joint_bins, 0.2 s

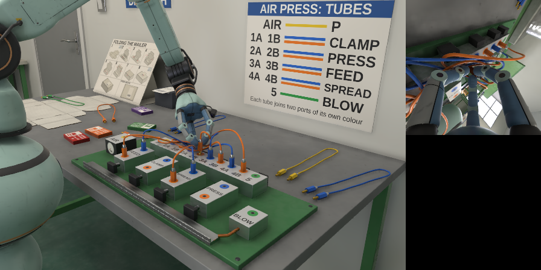R joints 15 47 101 -50 64 157, 346 -282 70, -49 -61 -62, -44 -45 78, 9, tips 0 -17 147, 11 3 145, -9 4 145. Torso joints 292. Base. Camera -382 -778 406, 78 52 -34, 55 -83 0

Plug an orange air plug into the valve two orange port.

134 120 134 136 111 118 0 128 128 128 128 128 128 128 128 128 128 128 128 128
